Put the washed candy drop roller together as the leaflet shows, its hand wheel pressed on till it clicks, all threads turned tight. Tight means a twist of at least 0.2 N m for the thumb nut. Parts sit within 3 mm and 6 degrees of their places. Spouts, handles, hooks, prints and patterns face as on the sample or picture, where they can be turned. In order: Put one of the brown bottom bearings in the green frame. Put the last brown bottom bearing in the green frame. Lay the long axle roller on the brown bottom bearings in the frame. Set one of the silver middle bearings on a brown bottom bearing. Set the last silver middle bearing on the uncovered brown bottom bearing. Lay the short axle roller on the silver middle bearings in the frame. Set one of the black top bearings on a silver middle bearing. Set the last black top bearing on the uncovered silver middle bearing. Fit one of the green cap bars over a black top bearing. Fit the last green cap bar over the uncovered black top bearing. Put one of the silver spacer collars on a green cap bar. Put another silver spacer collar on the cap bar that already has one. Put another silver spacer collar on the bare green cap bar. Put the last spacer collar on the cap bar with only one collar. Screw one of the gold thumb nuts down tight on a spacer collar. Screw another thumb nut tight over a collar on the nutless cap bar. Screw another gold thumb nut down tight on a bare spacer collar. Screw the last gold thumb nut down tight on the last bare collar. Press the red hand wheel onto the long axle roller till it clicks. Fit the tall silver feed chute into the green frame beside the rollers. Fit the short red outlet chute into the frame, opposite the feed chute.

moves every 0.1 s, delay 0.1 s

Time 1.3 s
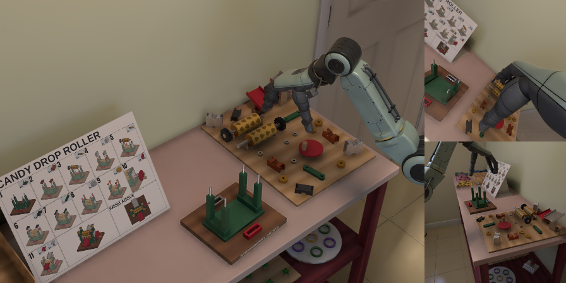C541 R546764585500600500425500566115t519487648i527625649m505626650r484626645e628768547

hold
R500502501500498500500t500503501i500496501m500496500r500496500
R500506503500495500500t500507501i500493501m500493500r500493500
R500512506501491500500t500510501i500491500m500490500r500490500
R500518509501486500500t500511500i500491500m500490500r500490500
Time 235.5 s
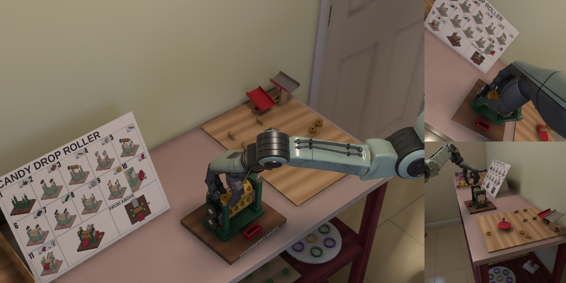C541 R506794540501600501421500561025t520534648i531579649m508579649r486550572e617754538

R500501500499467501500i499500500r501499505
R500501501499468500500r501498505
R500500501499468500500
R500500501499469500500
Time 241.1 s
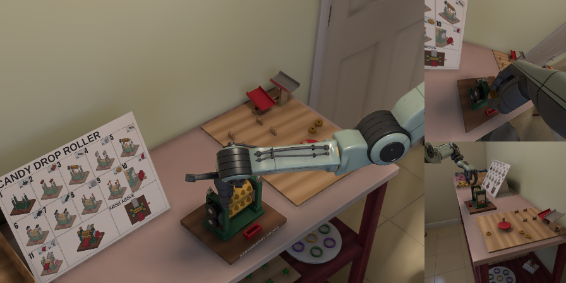C541 R506794539500600500500500600020t520537648i531577650m508576650r486552567e595736528

R501500500500469500500t500498500i500502500m500502500
R501500501500465500500i500502500m500503500
R500500501500464500500t500498500i500502500m500502499
R501501501500464500500i500501500r500499502
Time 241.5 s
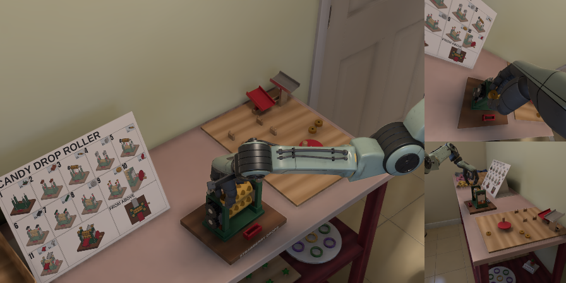C541 R506794540501600501453500588024t520535648i531579650m508579650r486552567e609749533

R501501500499464500500i500499500r500499506
R501500501499465500500t500499500r500499506
R500500501499466501500r500499507
R500500501499466501500r500499506
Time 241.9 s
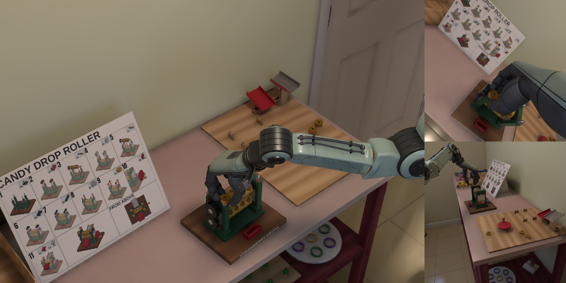C541 R506794540501600501414500551026t520534648i531579650m508579649r486550573e618755539

R500500501499468500500r500498505
R500500501499469500500
R500501501499469500500
R500500501499468500500r500500501
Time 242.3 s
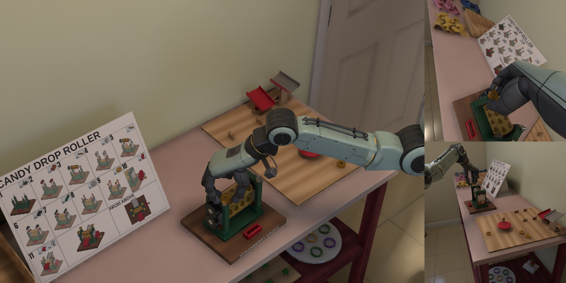C541 R506794540500600501400500503026t520534648i531579650m508579649r486548579e620756545

R500500501499468500500
R499500501499468500500
R499500501499467499500
R500500501499466499500
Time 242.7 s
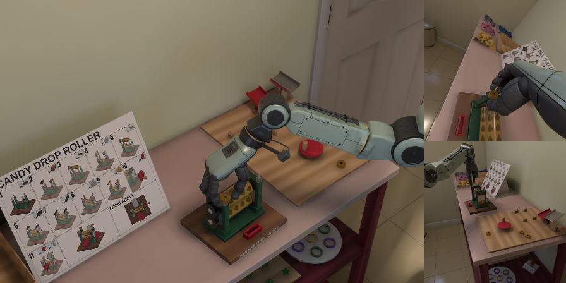C541 R506794540500600501411500455026t520534648i531579650m508579649r486548580e614752551

R500500500499465499500
R499500501500464499500
R499500501500465500500
R500500500499467499500
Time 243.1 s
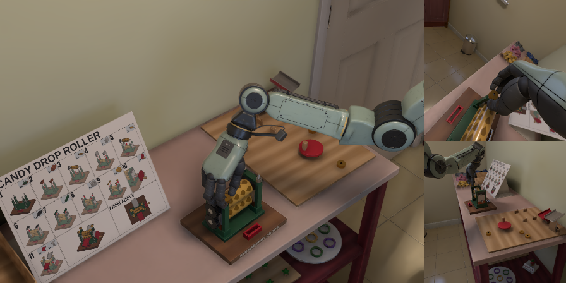C541 R506794541500600501447501415026t520534648i531579650m508579649r486548580e601742556

R500499500499471499500
R499498500500475500500
R500499500500478500500
R500500500500481499500i500498500m500499501
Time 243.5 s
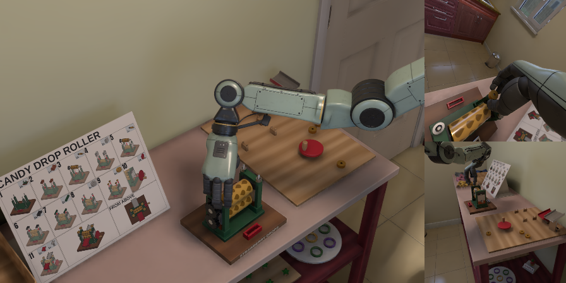C541 R506794541500600500487500401026t520534648i531579650m508579649r486548580e588729558

R499500500500484499500t500503501i500495500m500496501
R499499500500486500500i500495500m500495500
R500499500500490500500t500504501i500499500m500494500
Rt500502499i500497499m500498499
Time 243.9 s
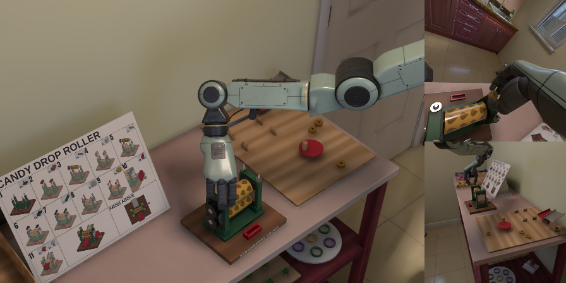C541 R505794540500600500512500401021t520535649i531576651m508576650r486548580e578714558

Rt501516495i499491497m500493497r500500498
Rt502522492i498487496m499490495r501500496
Rt502522492
R500499501500504500500m499490495r500500496
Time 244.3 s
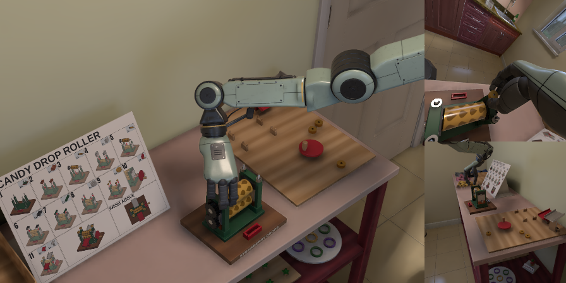C541 R506794540501600500513500401017t520538648i531575650m508574650r487548577e578714558

R501499501500510501500t501522492i498487496m500489495r500500497
R501499500500513501500t502523492r500500497
R501499500500517500500t502524492i497486495m500488495r500501497
R501499501500521500500r500501497
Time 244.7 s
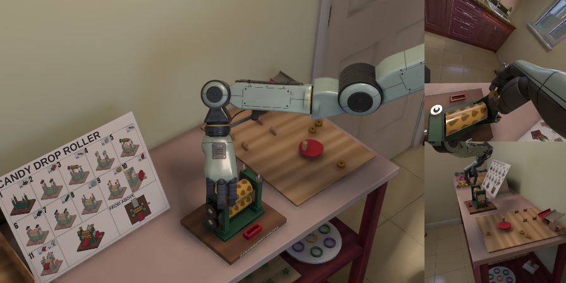C541 R506794540500600500497500400016t519538648i532574650m508574649r487548573e587727558

R501499501500522501500t503522492i497488496m500489495r500501497
R501500500500525500500t504524491i497486495m500488494r500501497
R501500500500530500500t504526490i497485495m499487494
R501499500501533500500t505527490m499486494r500501498
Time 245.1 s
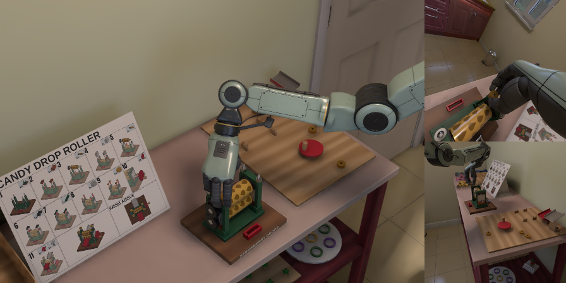C541 R506794540501600500461500408017t519539648i531574650m508575649r487550569e600742556

R501499500501535501500r500502499
R501500500500535501500
R501499500500535500500
R501499500500534500500t504525491m500487495
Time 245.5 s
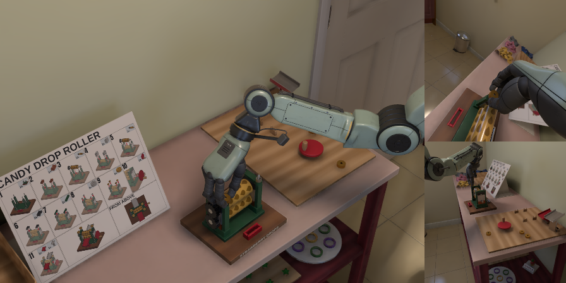C541 R506794540500600500419500441016t519539648i531575650m507574649r487552567e613752551

R501499500500533501500
R501499500501533500500
R501499500501532500500t503524492i498486495m500488495
R501500500501531500500t503523492
